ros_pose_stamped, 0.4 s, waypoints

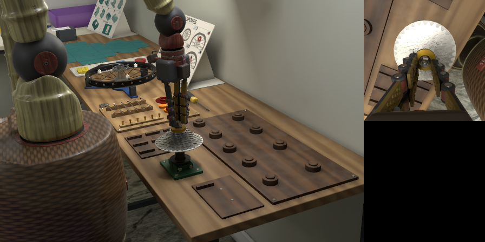R 378 55 960, 0 0 -100, -85 -52 0, 22. Camera -1 -1190 1487, 28 88 -38, 94 -32 -6
pose: {position: {x: 0.3784, y: 0.0554, z: 0.9604}, orientation: {x: 0.872, y: -0.490, z: 0.000, w: 0.002}}
gripper: {position: 0.0223}

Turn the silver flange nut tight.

pose: {position: {x: 0.3765, y: 0.0525, z: 0.9603}, orientation: {x: 0.997, y: -0.071, z: -0.001, w: -0.001}}
